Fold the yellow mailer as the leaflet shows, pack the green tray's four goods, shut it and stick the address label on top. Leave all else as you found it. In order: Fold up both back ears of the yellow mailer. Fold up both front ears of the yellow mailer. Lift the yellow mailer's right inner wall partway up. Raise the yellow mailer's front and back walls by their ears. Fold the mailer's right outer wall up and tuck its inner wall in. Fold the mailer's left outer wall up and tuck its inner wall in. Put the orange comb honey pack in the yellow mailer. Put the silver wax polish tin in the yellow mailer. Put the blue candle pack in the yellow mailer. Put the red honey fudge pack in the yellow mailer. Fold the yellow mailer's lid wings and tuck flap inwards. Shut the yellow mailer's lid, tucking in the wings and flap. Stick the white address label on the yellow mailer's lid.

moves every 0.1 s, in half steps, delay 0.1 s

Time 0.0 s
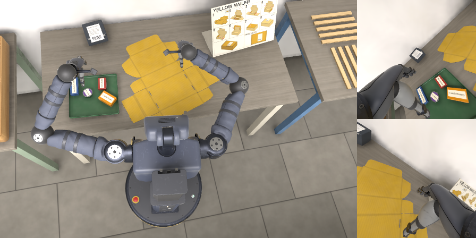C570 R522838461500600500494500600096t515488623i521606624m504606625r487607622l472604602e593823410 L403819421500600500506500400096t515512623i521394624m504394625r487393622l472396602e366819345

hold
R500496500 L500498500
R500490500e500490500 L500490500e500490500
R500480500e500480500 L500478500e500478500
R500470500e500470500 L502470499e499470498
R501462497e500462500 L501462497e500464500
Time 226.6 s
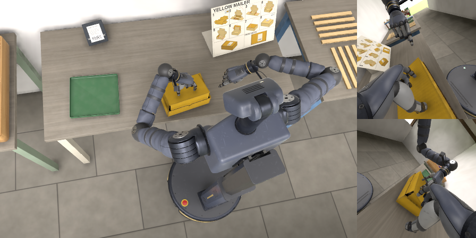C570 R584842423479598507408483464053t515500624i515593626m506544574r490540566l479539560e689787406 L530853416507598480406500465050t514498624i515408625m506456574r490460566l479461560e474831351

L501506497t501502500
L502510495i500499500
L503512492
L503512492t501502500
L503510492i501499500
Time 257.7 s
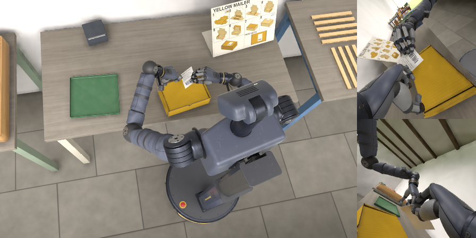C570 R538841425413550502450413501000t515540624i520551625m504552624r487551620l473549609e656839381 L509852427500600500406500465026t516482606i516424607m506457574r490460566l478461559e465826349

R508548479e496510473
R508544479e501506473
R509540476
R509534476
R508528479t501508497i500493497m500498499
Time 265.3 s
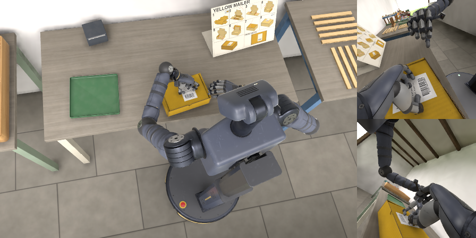C570 R566844410417555502445417502042t515518625i521575625m504575625r487576622l472578609e677828361 L535866419513592464406500465024t514480606i516424608m506457573r490460565l478461558e481831358

R576480531499504483500 L513500463t501504501i500499500m500500502r500500502l500500502
R576480531499504483500e540444492 L513502463r500500502l500500502
R562484524499502487500e527460492 L512504470r500500502
R530492512499500494500e512482497 L506510484r500500501l500500501
R506500504 L497512504
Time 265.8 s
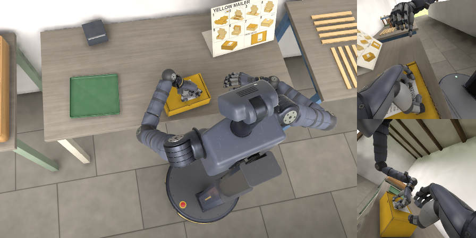C570 R585839417425566503434425504042t515518625i521575625m504575625r487576622l472578609e689812362 L538867410514592464406500465026t516482607i516424607m506457574r490460565l479461559e479835350

L491508524
L486506535
L482506542t497500500i499499501
L482506542t496500500i499498501
L483504539
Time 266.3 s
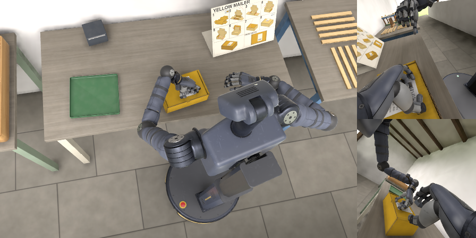C570 R585839417426567503433425504042t515518625i521575625m504575625r487576622l472578609e689812361 L536867417514592463406500465026t519482607i516425607m506457574r490460566l478461560e480833354

L483504539t495500500
L484504541i499498502
L484506541
L483506539t496501500
L483506539
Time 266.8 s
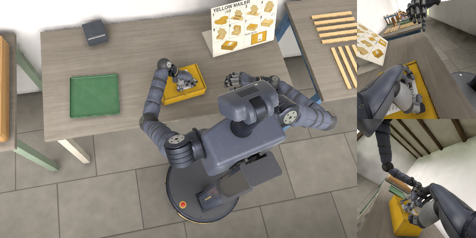C570 R585839417426567503433425504042t515518625i521575625m504575625r487576622l472578609e689812361 L532867427514592463406500465026t517482607i516424607m506457574r490460566l478461560e483829362

L483506539
L483494534
L485468520
L479448497504498503500t500501500
L454446468511494506500t502500500i500501499
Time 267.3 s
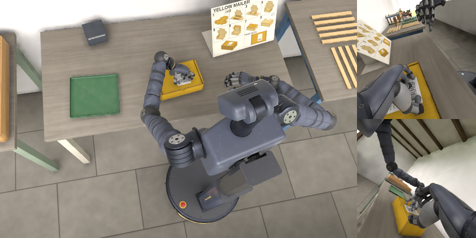C570 R585840417426567503433425504042t515518625i521575625m504575625r487576622l472578609e689812361 L528863434514592464406500465028t513483607i516423609m506457574r490460566l478461560e484823369

L436456448517492508500
L428462445519490509500
L428466445519490509500t501500500
L431466446518492509500
L433466445518492509500
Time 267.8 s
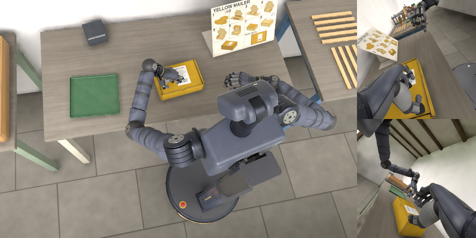C570 R585839417426567503433425504042t515518625i521575625m504575625r487576622l472578609e689812361 L510851422508598481410499457027t516482607i516423608m506457574r490460566l478461560e467826352

L430466445517490508500
L428466445517490508500
L428466445518492509500
L444472456515494508500
L474486477
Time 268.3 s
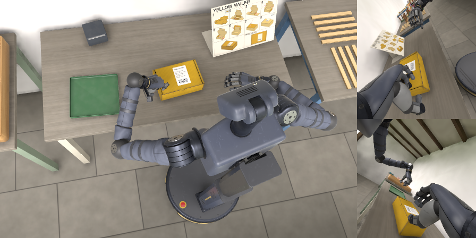C570 R585839417426567503433425504042t515518625i521575625m504575625r487576622l472578609e689812361 L490842408501600499414500449027t516483607i516423608m506457574r490460566l478461560e453823329

hold
hold
hold
hold
hold
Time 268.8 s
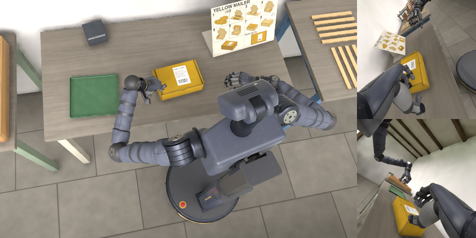C570 R585840417425567503433425504042t515518625i521575625m504575625r487576622l472578609e689812361 L489841406500600500414500449027t516483607i516423608m506457574r490460566l478461560e451822325

R500498496
hold
R501500497
hold
hold
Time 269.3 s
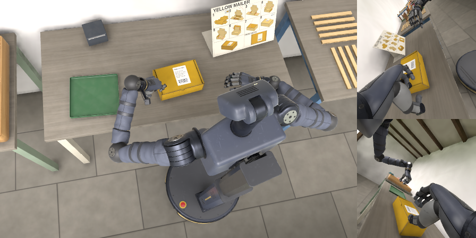C570 R585839416426567503433426504042t515518625i521575625m504575625r487576622l472578609e690812361 L489841406500600500414500449027t516483607i516423608m506457574r490460566l478461560e451822325

hold
L521510535497504499500
L544518570495510498500
L553522585494512496500
L552522584495512498500
L551520580495512498500
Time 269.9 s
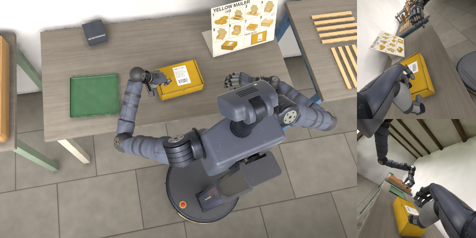C570 R585839416426567503433425504042t515518625i521575625m504575625r487576622l472578609e690812361 L496845418502600496411500454027t516483607i516423608m506457574r490460566l478461560e457823339

L550520578495512498500
L551522580495512498500
L552522582496512497500
L552522582496512495500
L549524576495510498500
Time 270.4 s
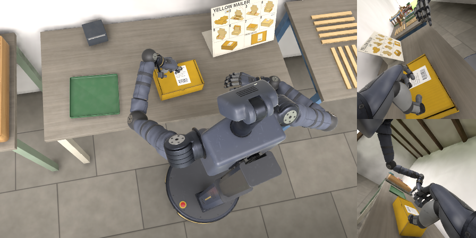C570 R585839416426567503433426504042t515518625i521575625m504575625r487576622l472578609e690812361 L510851440503599490406499465027t516483607i516423608m506457574r490460566l478461560e472820364

L540532561497506499500
L529542544500504500500
L520548528500502500500
L513546518
L507538510
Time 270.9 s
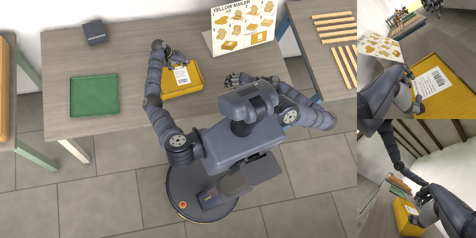C570 R585839416426567503433425504042t515518625i521575625m504575625r487576622l472578609e690812361 L521860455504599486404500471027t516483607i516423608m506457574r490460566l478461560e488812380

L502528504
L498524501
L500522500
L499520498
hold
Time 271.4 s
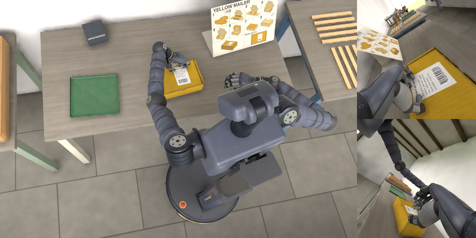C570 R585839416426567503433425504042t515518625i521575625m504575625r487576622l472578609e690812361 L521866456504599487404500471027t517482606i516424607m506457574r490460566l478461560e491811382

hold
L501520497t498501500
hold
hold
Rt500493500i500507500m500508500r500508500l500508500 L499500498
Rt500484500i500516500m500516500r500514500l501513499 L499482498
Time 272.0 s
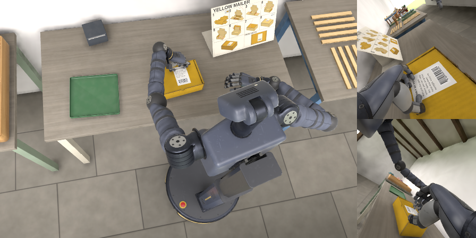C570 R585839416425567503433425504042t515518625i521575625m504575625r487576622l472578610e690812361 L521866456503599487404499471027t516482606i516424607m506457574r490460566l478461560e491811382

Rt500477500i500521500m500520501r500522500l501517496 L500462500
Rt501479499i500520499m500524500r500521500l500515494 L497448495t499504503i499496503
Rt500484498l500512495 L481436478502498499500t500508511i499488515
Rm500509499r500508499 L462430461502496499500t500515517i499482517
Ri500504500r500504500 L444444442503492501500t496524513i500477510
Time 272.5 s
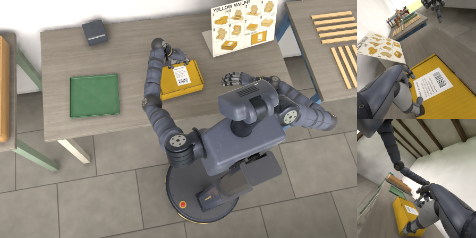C570 R585839416425567503434425504096t515490624i521602625m504605625r487603622l472602604e690812361 L519854453504599488405500470038t515489614i515414619m506457574r490460566l478461560e486812379

Rl499502499 L434462429505488502500t501520505
Ri500503500 L430470422505488502500i501492499
L430470422505488502500t502505499
L431470424505488502500e433508419
L431470424504488503500
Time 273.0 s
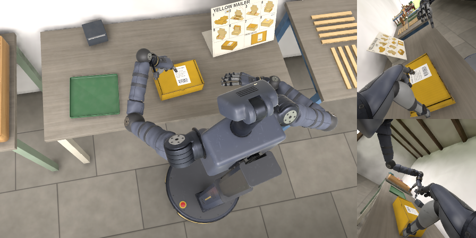C570 R585839416425567503433425504096t515488623i521605625m504606625r487607622l472604602e690812361 L501843434503600494409500459071t515512623i515395624m506457574r490460566l478461560e467820359

L431470424504488503500
L431470424505488502500
L429470425505488502500
L436472429504488503500
L462484456
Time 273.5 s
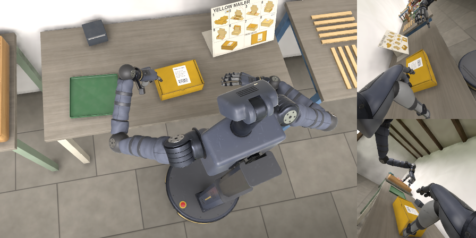C570 R585839416425567503434425504096t515488623i521604625m504606625r487607622l472604602e690812361 L482835414500600500414500449072t515513623i515394624m506457574r490460566l478461560e451819335

L488494488500498500500
L499500503
hold
hold
hold
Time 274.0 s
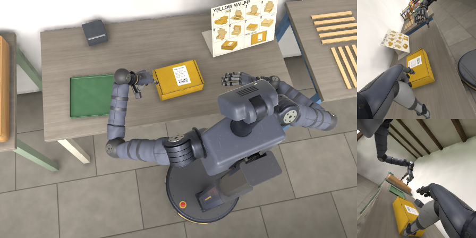C570 R585839417425567503433425504096t515488623i521604625m504606625r487607622l472604602e690812361 L478834410500600500415500447072t515513623i515394624m506457574r490460566l478461560e448817329

hold
hold
hold
hold
hold
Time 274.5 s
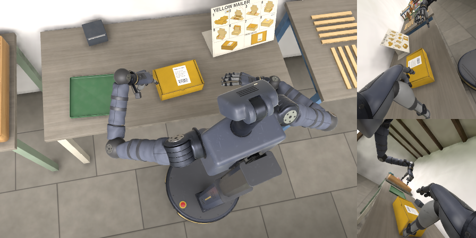C570 R585839416426567503433425504096t515488623i521604625m504606625r487607622l472604602e690812361 L478834410500600500415500447072t515513623i515394624m506457574r490460566l478461560e448817329

hold
hold
hold
hold
hold
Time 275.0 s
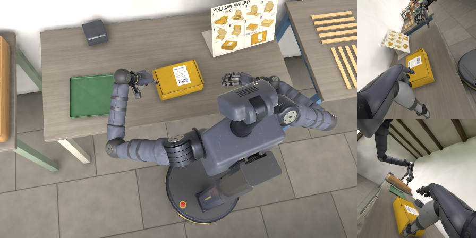C570 R585839416426567503433425504096t515488623i521604625m504606625r487607622l472604602e690812361 L478834410500600500415500447072t515513623i515394624m506457574r490460566l478461560e448817329

hold
hold
hold
hold
hold
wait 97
done
